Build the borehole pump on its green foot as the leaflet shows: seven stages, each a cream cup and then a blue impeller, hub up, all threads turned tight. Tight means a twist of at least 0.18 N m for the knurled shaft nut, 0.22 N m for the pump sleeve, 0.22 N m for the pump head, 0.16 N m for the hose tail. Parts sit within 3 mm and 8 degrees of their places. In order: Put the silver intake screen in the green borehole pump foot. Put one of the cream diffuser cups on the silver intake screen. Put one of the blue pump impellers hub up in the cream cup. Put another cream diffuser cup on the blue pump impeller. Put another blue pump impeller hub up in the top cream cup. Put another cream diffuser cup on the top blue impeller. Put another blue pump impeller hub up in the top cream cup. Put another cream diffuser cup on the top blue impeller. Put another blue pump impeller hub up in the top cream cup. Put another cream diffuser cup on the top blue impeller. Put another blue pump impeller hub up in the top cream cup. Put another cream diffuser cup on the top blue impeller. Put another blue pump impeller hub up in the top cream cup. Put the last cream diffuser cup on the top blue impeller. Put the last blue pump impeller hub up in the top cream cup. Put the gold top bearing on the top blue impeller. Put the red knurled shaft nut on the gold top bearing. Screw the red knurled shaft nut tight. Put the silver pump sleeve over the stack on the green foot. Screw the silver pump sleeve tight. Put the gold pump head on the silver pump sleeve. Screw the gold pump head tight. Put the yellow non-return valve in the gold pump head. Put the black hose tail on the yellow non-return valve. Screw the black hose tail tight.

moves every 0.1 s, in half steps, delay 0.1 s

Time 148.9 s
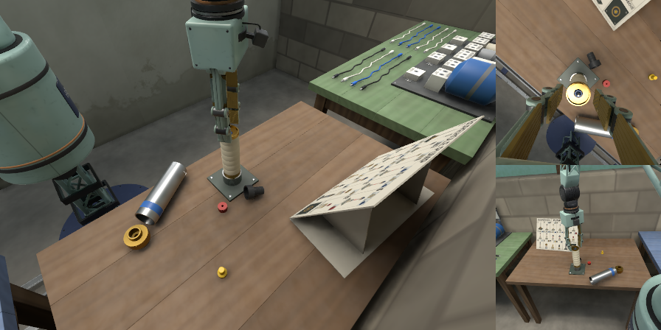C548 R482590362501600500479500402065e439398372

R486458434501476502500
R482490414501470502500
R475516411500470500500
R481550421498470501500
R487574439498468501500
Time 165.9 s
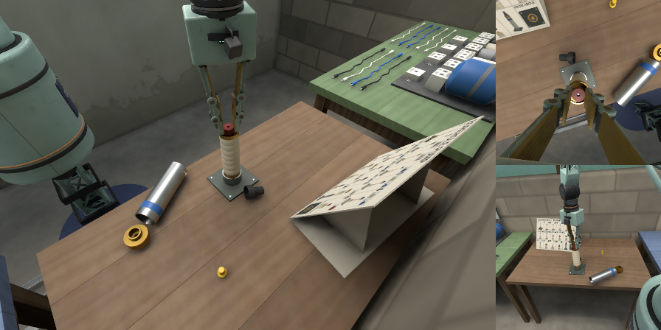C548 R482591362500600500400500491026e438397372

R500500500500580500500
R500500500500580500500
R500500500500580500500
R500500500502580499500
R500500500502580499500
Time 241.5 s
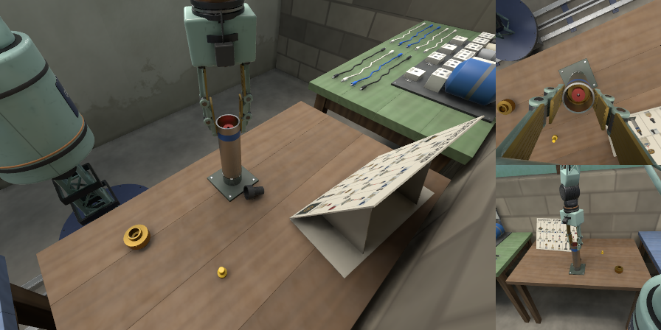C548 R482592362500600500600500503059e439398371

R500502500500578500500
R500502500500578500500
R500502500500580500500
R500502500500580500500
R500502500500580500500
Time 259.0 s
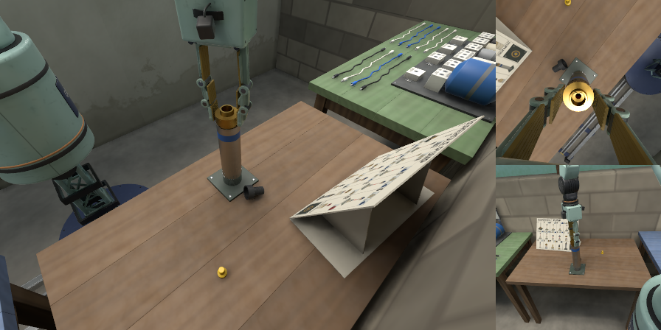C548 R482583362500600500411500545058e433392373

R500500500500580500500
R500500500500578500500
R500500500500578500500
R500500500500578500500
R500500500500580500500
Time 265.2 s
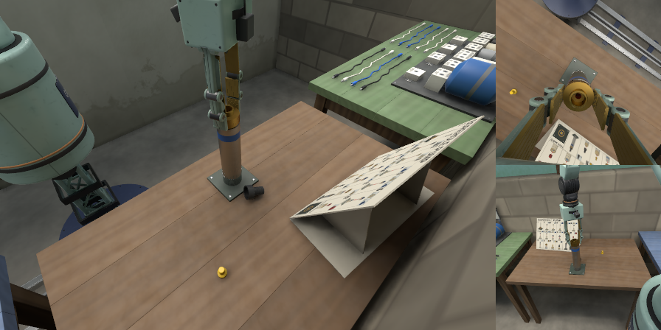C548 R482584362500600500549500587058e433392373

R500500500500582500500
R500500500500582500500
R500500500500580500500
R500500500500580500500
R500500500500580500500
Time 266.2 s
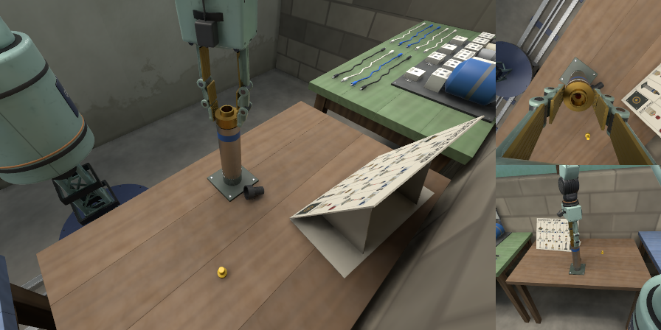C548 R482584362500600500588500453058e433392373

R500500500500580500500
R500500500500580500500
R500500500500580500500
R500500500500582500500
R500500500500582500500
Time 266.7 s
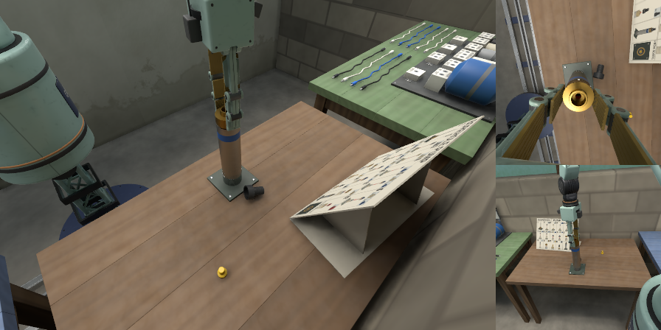C548 R482584362500600500529500404058e433392373

R500500500500580500500
R500500500500580500500
R500500500500580500500
R500500500500580500500
R500500500500580500500
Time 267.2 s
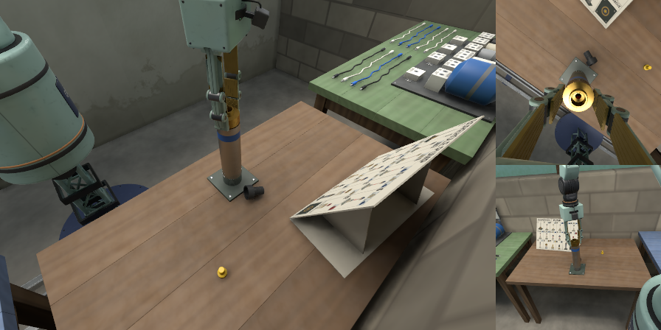C548 R482584362500600500461500408058e433393373

R500500500500580500500
R500500500500580500500
R500500500500580500500
R500500500500580500500
R500500500500580500500
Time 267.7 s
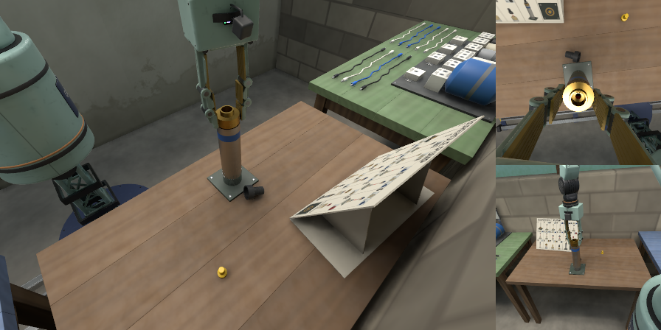C548 R482584362500600500408500462058e433393373

R500500500500580500500
R500500500500580500500
R500500500500582500500
R500500500500580500500
R500500500500580500500
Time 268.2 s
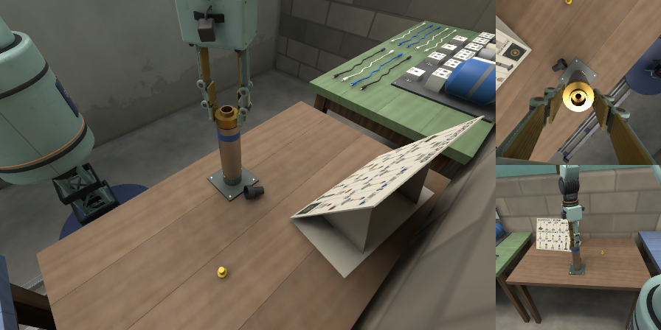C548 R482584362500600500410500544058e433393373

R500500500500580500500
R500500500500580500500
R500500500500580500500
R500500500500580500500
R500500500500580500500
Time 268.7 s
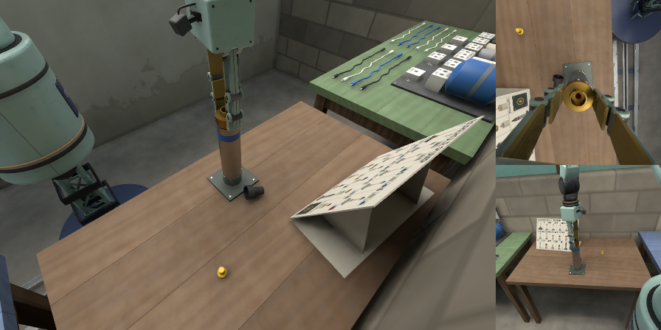C548 R482584362500600500460500592058e433393373

R500500500500570500513
R500500500500540500500
hold
hold
hold
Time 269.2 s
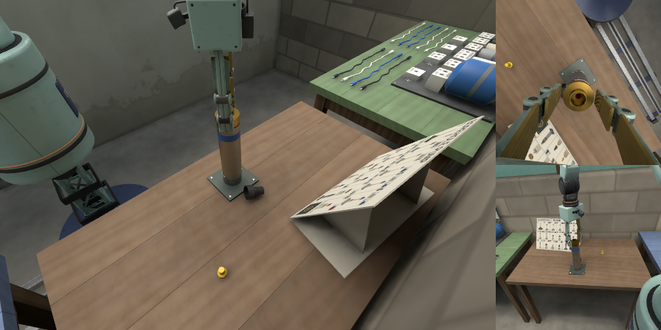C548 R482584362500600500500500600071e433393373

hold
R500500500500466500500
R500500500500432500500
R500500500500420500500
R500500500500418500500
R500500500500418500500
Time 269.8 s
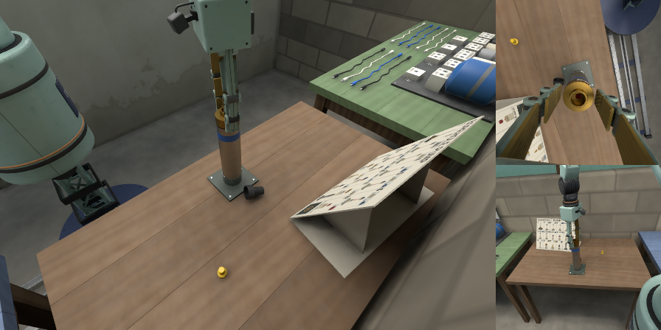C548 R482584362500600500460500592071e433393373

R500500500500420500500
R500500500500422500500
R500500500500420500500
R500500500500420500500
R500500500500420500500
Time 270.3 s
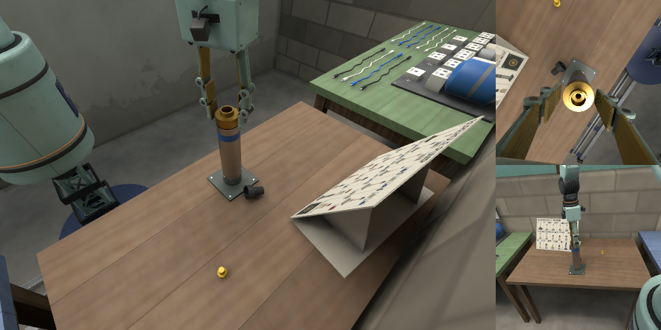C548 R482584362500600500405500530071e433393373

R500500500500420500500
R500500500500420500500
R500500500500420500500
R500500500500420500500
R500500500500420500500
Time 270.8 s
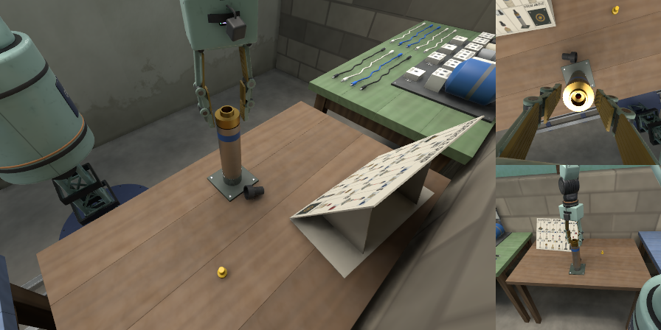C548 R482584362500600500411500454071e433393373

R500500500500420500500
R500500500500420500500
R500500500500420500500
R500500500500420500500
R500500500500420500500
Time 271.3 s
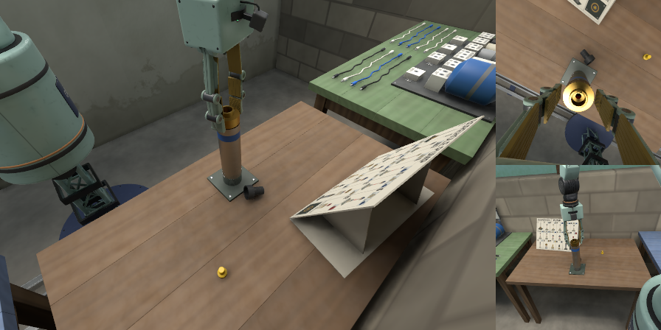C548 R482584362500600500469500405071e433393373

R500500500500420500500
R500500500500420500500
R500500500500422500500
R500500500500420500500
R500500500500420500500
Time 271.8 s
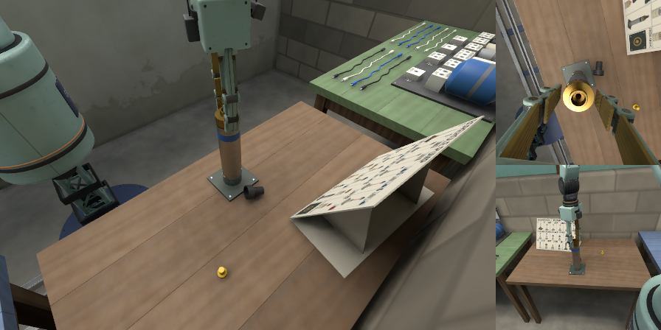C548 R482584362500600500537500407071e433393373

R500500500499420498500
R500500500499420498500
R500500500500420500500
R500500500500420500500
R500500500500420500500
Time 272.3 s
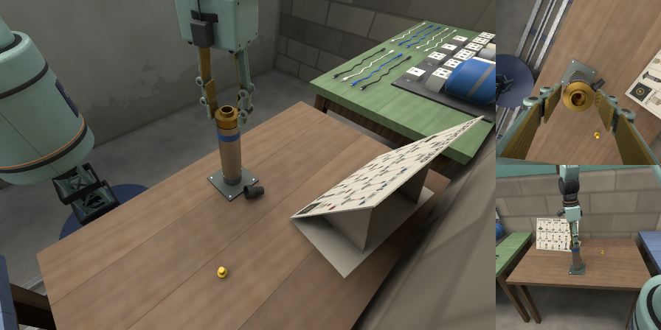C548 R482584363500600500591500459071e433393373

R500500500500422500500
R500500500500420500500
R500500500500420500500
R500500500500420500500
R500500500500420500500
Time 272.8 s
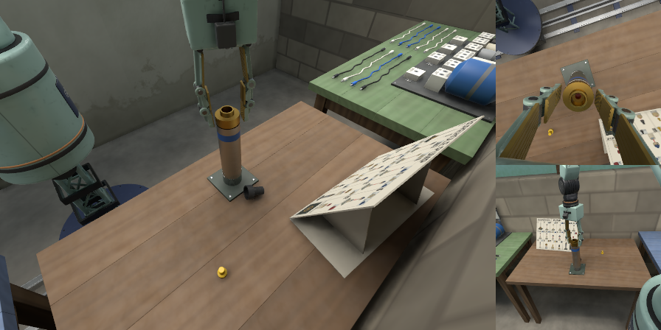C548 R482584363500600500591500542071e433393373

R500500500500420500500
R500500500500420500500
R500500500500432500500
R500500500500462500500
hold
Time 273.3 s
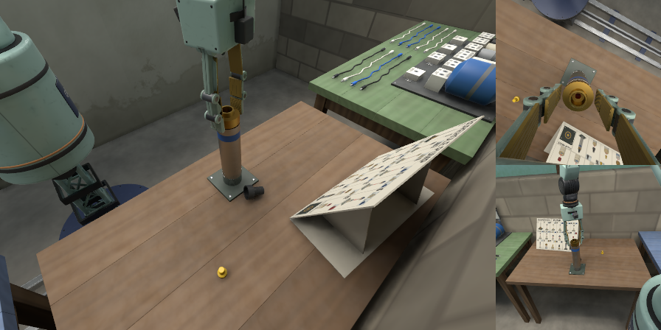C548 R482584363500600500546500589071e433393373

R500500500500500500500
R500500500500500500478
hold
hold
hold
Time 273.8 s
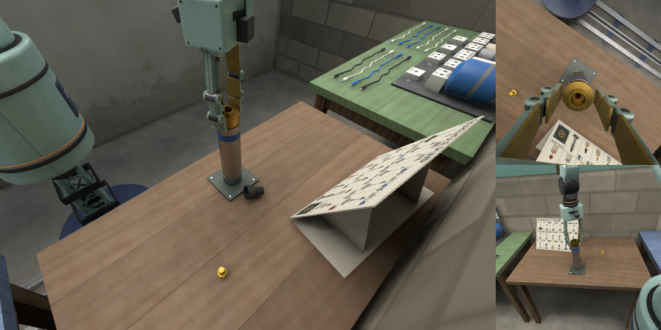C548 R482584362500600500541500591059e433393373

hold
hold
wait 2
R500500500500536500500
R500500500500570500500
R500500500500580500500
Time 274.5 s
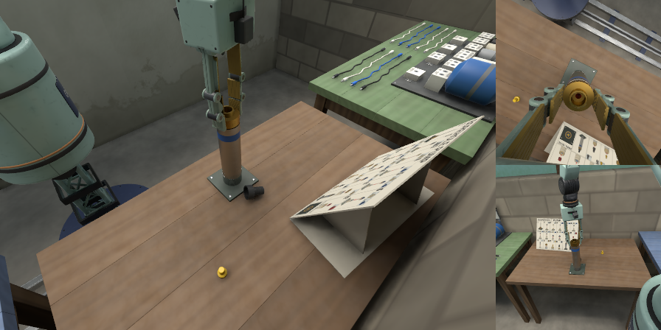C548 R482584362500600500557500582058e433393373

R500500500500580500500
R500500500500580500500
R501500502500580500500
R501500502500580500500
R500500500500580500500
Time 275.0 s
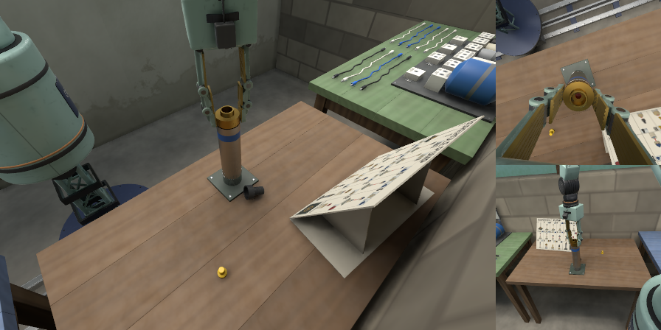C548 R482584362500600500598500519058e433393373

R500500500500580500500
R500500500500580500500
R501500502500580500500
R501500502500580500500
R500500500500580500500
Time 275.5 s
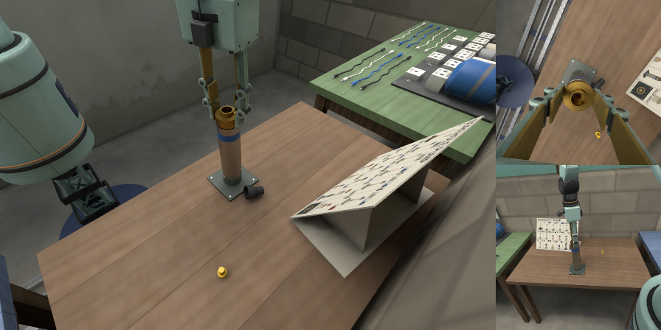C548 R482584362500600500583500445058e433393373

R500500500502580499500
R500500500500580500500
R501500502500580500500
R501500502500580500500
R500500500500580500500
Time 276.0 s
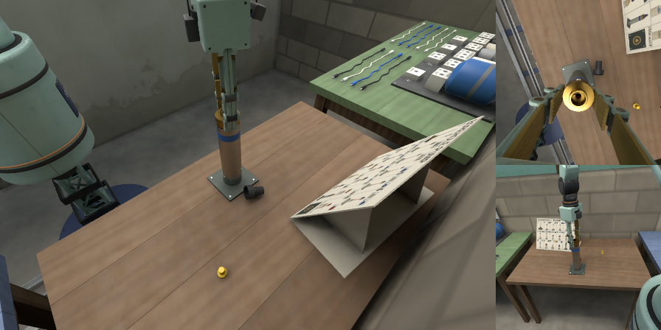C548 R482584362500600500521500402058e433393373

R500500500500580500500
R500500500500580500500
R500500500500580500500
R500500500500580500500
R500500500500580500500
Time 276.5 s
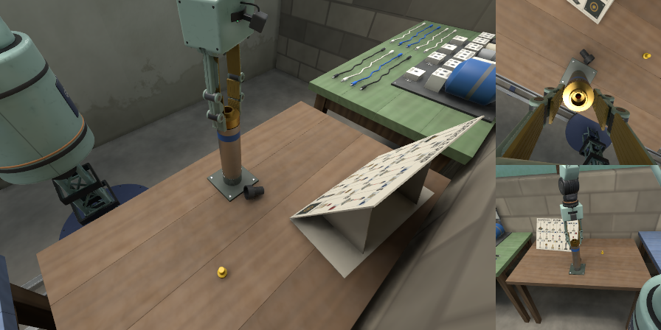C548 R482584362500600500446500416058e433393373

R500500500500580500500
R500500500500580500500
R500500500500580500500
R500500500500580500500
R500500500500580500500
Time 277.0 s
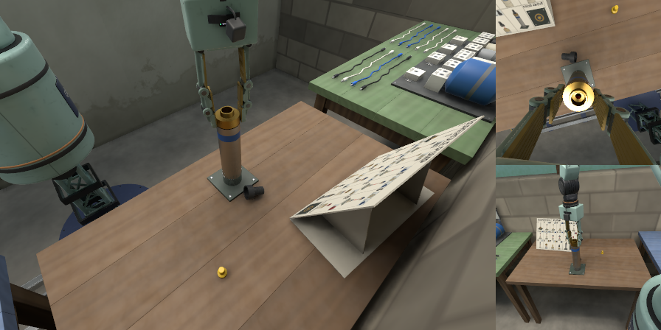C548 R482584362500600500403500477058e433393373

R500500500500580500500
R500500500500580500500
R500500500500580500500
R500500500500580500500
R500500500500580500500
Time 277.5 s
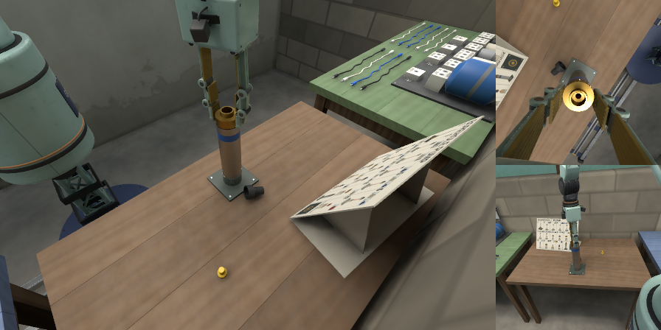C548 R482584362500600500419500558058e433393373

R500500500500580500500
R500500500500580500500
R500500500500580500500
R500500500500580500500
R500500500500570500513
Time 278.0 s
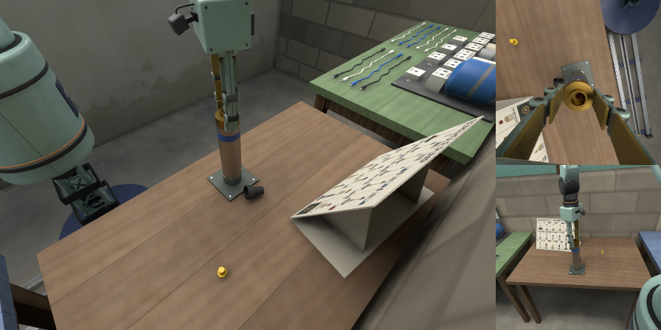C548 R482585362500600500475500597058e433393373

R500500500500540500500
hold
hold
hold
hold
R500500500500466500500
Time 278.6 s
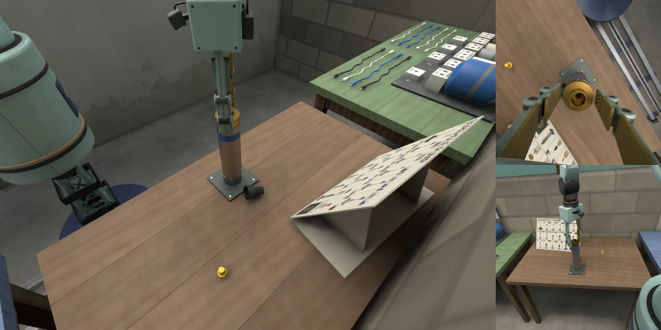C548 R482585362500600500501500600072e433393373

R500500500500432500500
R500500500500422500500
R500500500500422500500
R500500500500422500500
R500500500500422500500
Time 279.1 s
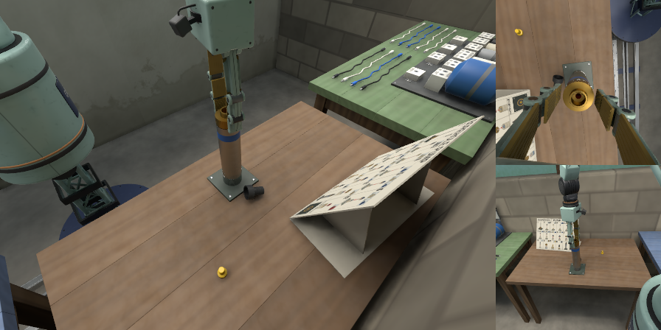C548 R482585362500600500441500581072e434393373

R500500500500422500500
R500500500500422500500
R500500500500422500500
R500500500500424500500
R500500500500424500500
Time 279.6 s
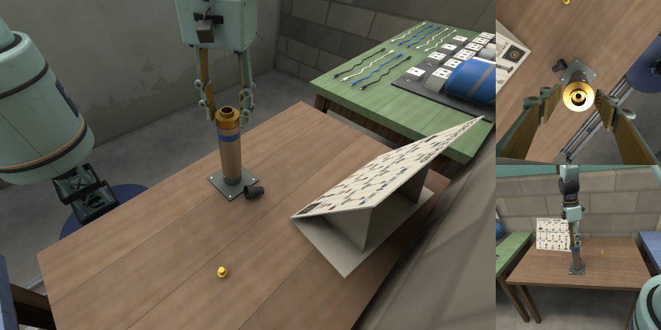C548 R482585362500600500403500526072e434393373

R500500500500422500500
R500500500500422500500
R500500500500422500500
R500500500500422500500
R500500500500424500500
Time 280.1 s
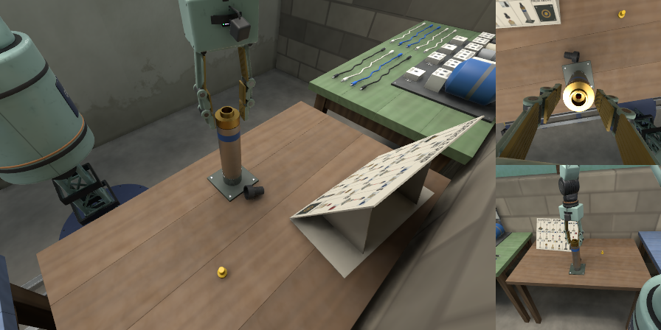C548 R482585362500600500415500447072e434393373

R500500500500424500500
R500500500500422500500
R500500500500422500500
R500500500500422500500
R500500500500422500500
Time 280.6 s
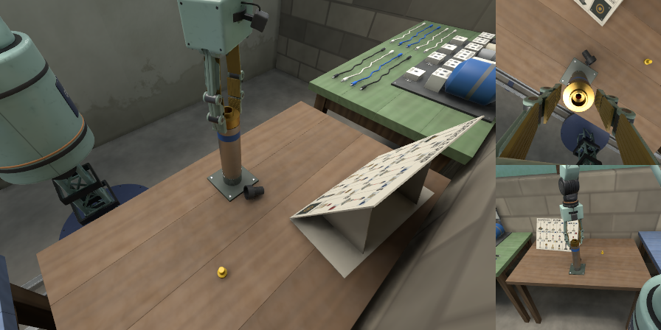C548 R482585363500600500467500406072e434393373

R500500500500424500500
R500500500500424500500
R500500500499422498500
R500500500499422498500
R498500501500422500500
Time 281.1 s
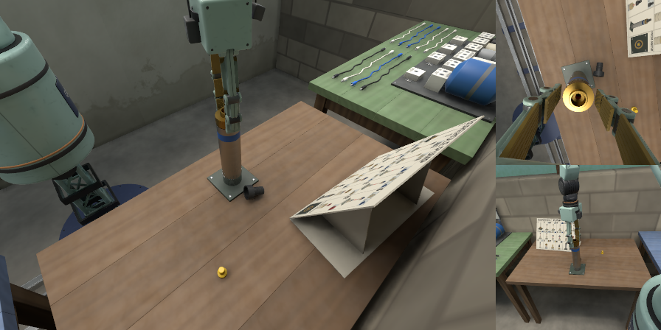C548 R482585362500600500541500409072e434393373

R500500500500424500500
R500500500500424500500
R500500500500422500500
R500500500500422500500
R500500500500424500500
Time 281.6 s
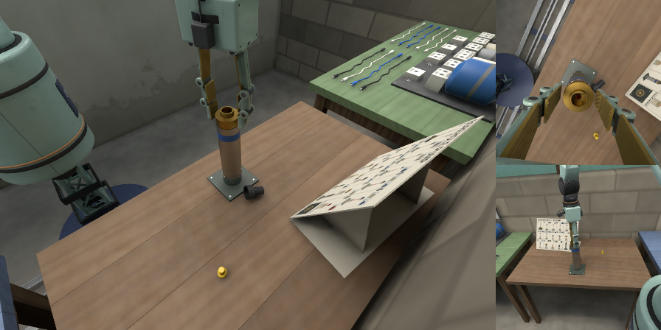C548 R482585363500600500592500461072e433393373

R500500500500422500500
R500500500500422500500
R499500498500422500500
R499500498500424500500
R500500500500422500500
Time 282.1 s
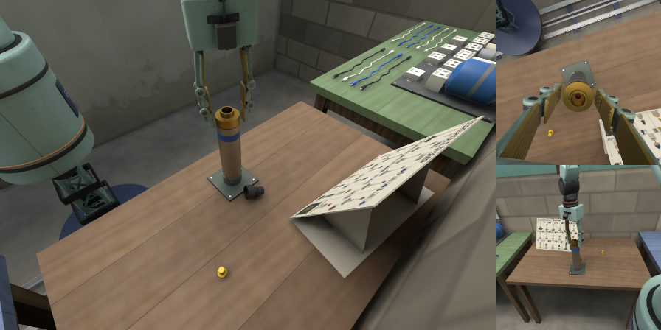C548 R482585363500600500594500534072e434393373

R501500502500422500500
R500500500500432500500
R500500500500464500500
R500500500
R500500500499500498500
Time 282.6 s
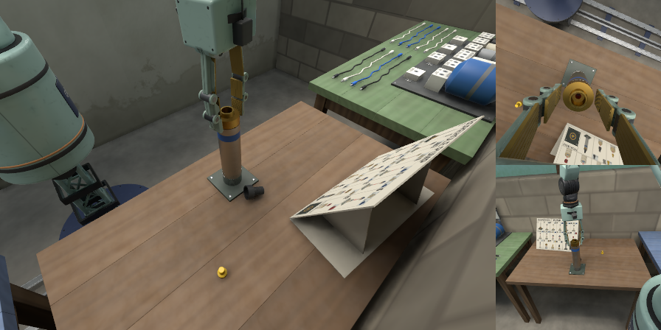C548 R482585362500600500557500582072e434393373

R500500500500500500478
R500500500
hold
hold
hold
